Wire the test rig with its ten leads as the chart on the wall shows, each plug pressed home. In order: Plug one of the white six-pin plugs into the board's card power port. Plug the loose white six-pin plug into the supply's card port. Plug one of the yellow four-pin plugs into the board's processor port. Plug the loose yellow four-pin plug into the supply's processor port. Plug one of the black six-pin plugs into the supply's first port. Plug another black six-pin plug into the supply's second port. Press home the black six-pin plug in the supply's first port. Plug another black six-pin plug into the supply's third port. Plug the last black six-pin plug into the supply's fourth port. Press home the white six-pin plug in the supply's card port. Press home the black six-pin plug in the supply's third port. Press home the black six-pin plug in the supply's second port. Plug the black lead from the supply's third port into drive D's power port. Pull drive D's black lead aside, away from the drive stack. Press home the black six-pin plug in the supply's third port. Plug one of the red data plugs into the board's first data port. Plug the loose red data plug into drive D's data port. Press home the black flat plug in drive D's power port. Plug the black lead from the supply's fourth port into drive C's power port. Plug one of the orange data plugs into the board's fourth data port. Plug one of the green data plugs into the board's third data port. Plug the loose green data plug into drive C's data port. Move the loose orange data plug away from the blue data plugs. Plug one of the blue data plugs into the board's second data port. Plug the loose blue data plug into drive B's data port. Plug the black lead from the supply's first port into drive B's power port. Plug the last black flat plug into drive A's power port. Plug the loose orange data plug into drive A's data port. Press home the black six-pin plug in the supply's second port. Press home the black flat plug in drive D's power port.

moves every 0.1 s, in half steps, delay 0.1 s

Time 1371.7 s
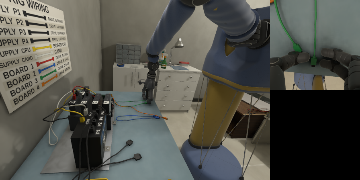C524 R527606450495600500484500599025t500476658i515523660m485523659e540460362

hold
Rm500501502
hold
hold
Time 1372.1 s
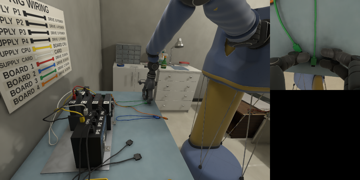C524 R527606450495600500484500599025t500475658i515523660m485522659e540460362

R501502501
Rt500500501
Rm500502503
hold
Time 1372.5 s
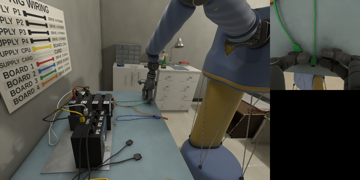C524 R527606450495600500484499599025t500475658i515523660m485522659e540460362

hold
R503504500499500501500t500502500i500498500m500499502
Rt500505500i500495500m500496501
hold
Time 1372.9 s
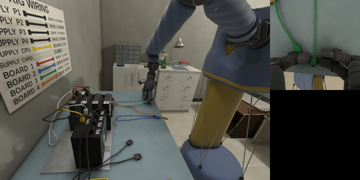C524 R527606450495600500484500599024t500476659i515522660m485522659e540460362

Rt500504500i500495500m500496501
R501502501t500503500i500495500m500496501
R501502501t500503500i500495500m500496501
Rt500503500i500495500m500496501
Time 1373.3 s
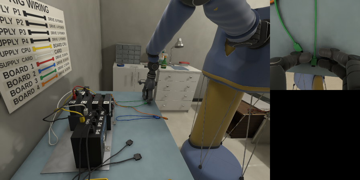C524 R526606450495600499484500599014t500481658i515516660m485518659e540460362

Rt500504500i500495500m500496501
Rt500501500i500495500m500500501
Rt500498500i500495500m500501501
Rt500501499i500500499m500499500
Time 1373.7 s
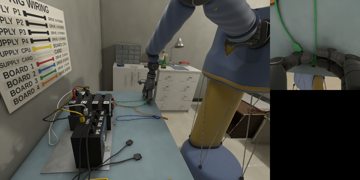C524 R526606450495600499484500599006t500484658i515510660m485515659e540460362

Rt500503499i500499499m500497500
Rt500506498i500498498m500496499
hold
Rt500505498m500496499
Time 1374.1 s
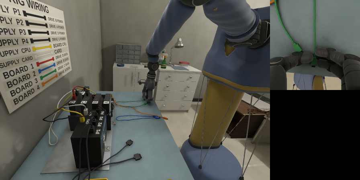C524 R526606450495600499484500599005t500484658i515509659m485514659e540460362

Ri500497499
Rm500495499
hold
hold
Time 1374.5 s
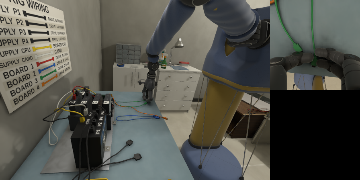C524 R526606450495600499484500599004t500485658i515508659m485514659e540460362

hold
hold
R504496501
R506488503
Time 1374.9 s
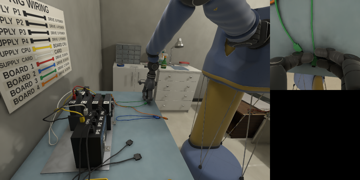C524 R526606450495600499484500599004t500485658i515508659m485514659e540460362

R517486517
R531490534
R540496544500498500500
R545498549
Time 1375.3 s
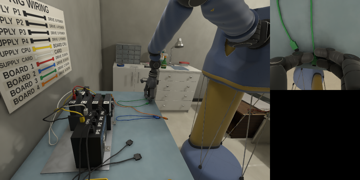C524 R531605455495600499484500599004t500485658i515507659m485514660e539460364

R545498549500498500500
R543496547499498499500
R542496543499498499500
R542500543500498500500
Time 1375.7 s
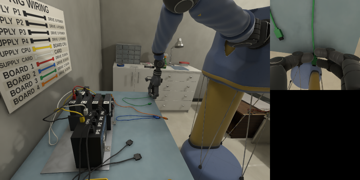C524 R540604465495600499482500598004t500485658i515507659m485514660e532463372

R535504533
R527508519
R517508509
R508502503
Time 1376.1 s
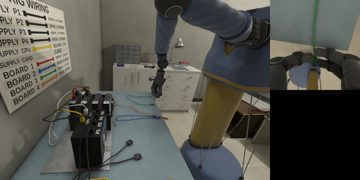C524 R546606470495600499481500598004t500485658i515507659m485514660e527466380

hold
hold
hold
hold
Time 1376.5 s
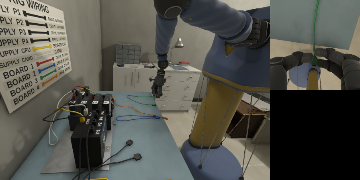C524 R547606470495600499482500598004t500485658i515507659m485514660e527466381

Ri500499499
Rt500499499i500505500m500500499
Rt500493501i500513501m500506500
Rt500490502i500515501m500509500
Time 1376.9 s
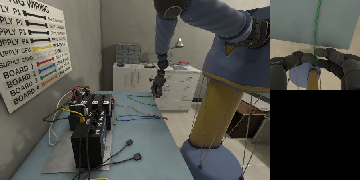C524 R547606470495600499482500598006t500484658i515510659m485514659e527466381

Rt500492501m500508501
hold
Rt500499499
hold
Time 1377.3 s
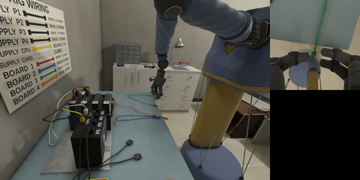C524 R547606470495600499482500598025t500475659i515523660m485523660e527466381

hold
hold
hold
hold
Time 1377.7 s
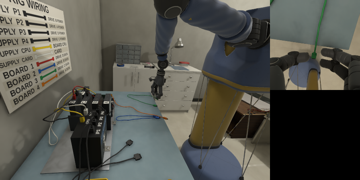C524 R547606470495600499482500598026t500475659i515523660m485523660e527466381

hold
hold
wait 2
R501502501496502513500
R503508500494506525500
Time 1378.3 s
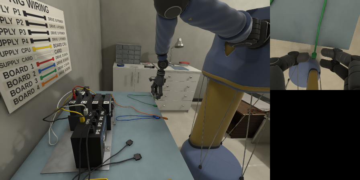C524 R546606470494600499482500598026t500475659i515523660m485523660e527466381

R504510501493508530500
R501510501493508530500
R501510501494508525500
R501512501495506521500
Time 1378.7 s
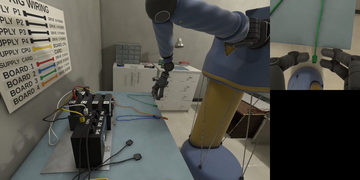C524 R546609470474596495487501599026t500475659i515523660m485523660e521469393

R501514501497504517500
R501512501498502513500
R501506501498502507500
hold
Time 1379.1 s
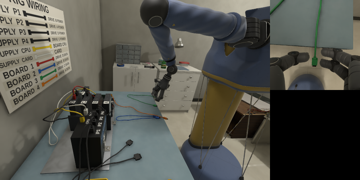C524 R545612469464593495489501599026t500475659i515523660m485523660e517472405

hold
hold
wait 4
Rt500506500i500495500m500495500
hold
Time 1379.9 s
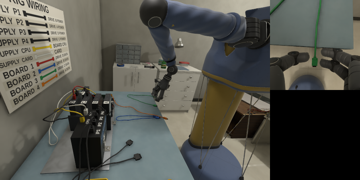C524 R545612469463593495490502599025t500475659i515523660m485523660e516473406

R503498500t500505500i500495500m500495500
Rt500503500i500495500m500495500
Rt500502500i500495500m500495500
Rt500503500i500495500m500495500
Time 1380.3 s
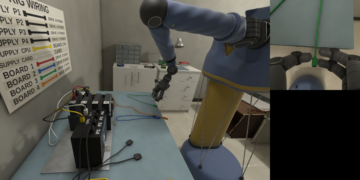C524 R545612469463593495490502599012t500482659i515517660m485516660e516473406

Rt500499500i500495500m500499500
Ri500495500
Ri500495500
Ri500495500
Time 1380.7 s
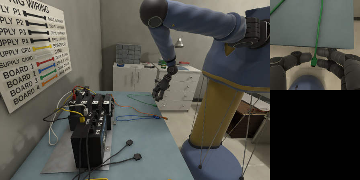C524 R545612469463593495490502599010t500481659i515511660m485515661e516473406

Ri500495500
Ri500495500
Rt500502499i500499499m500499499
Rt500506498i500498498m500496498
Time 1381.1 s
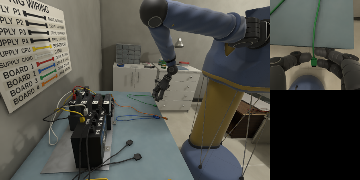C524 R545612469463593495490502599008t500480659i515506661m485515660e516473406

Rt500509496i500496497m500493497
Rt500509496i500494497m500493497
Rt500508496m500492497
Rt500508496i500495497
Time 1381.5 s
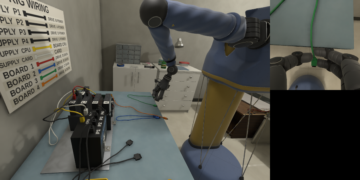C524 R545612469463593495490502599003t500484658i515505659m485514660e516473406

hold
R503496503t500509495i500495497
Rm500491496
R504494501500500494500
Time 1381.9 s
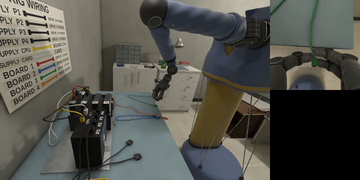C524 R545612469463593495490502599002t500484658i515504659m485514660e516473406

R504490501503498480500
R503484503505498470500
R503474506506500466500
R500464506506500469500
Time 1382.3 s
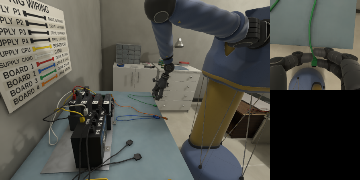C524 R546610470478597496489502599002t500484658i515504659m485514660e520469395

R494454506505500473500
R486448503504500482500
R475444503
R476456501501500496500
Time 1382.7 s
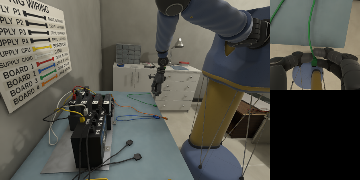C524 R544600470493600499490500599002t500484658i515504659m485514660e528464380

R487478501
hold
hold
hold
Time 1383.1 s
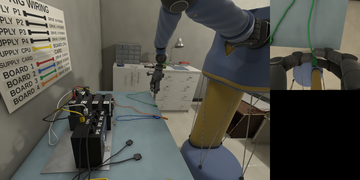C524 R541596470495600500490500599002t500484658i515504659m485514660e531462375

R488464479499490504500
R472432454498480507500
R467420443498476507500
R467422443497478508500
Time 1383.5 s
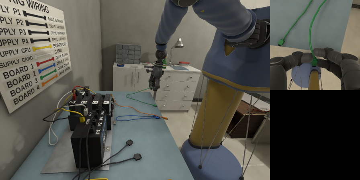C524 R537587463492600499480500598002t500484658i515504658m485514660e535459369

R463428442496480510500
R460434439496484513500
R458440434494488517500
R458444429491490520500
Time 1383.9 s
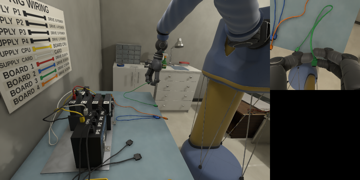C524 R528572450484599495468499595002t500484658i515504658m485514660e547450356

R458450426490492521500
R457456425488494522500
R457458425488496525500
R456458423488496525500
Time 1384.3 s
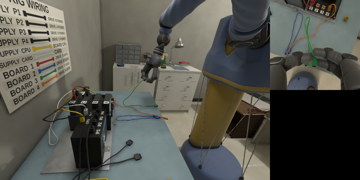C524 R518562433470594487462500593002t500484658i515503658m485514660e559442347

R456460423488498525500
R454462424487498527500e547476471
R451464424487500530500e548440492
R449468427485504531500e547434499
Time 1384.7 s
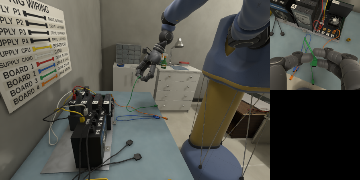C524 R507554416453586480461500592002t500484658i515503658m485514660e571436340

R449474430485508534500e545478481
R448480436487510535500
R450488440487512535500
R451492447488514534500
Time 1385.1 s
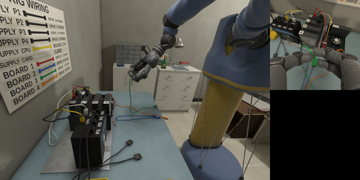C524 R495549400433570475466501594002t500485658i515503658m485514660e581429336

R459494458490514530500
R469496466491512525500
R473496473494510523500
R473496476495510521500
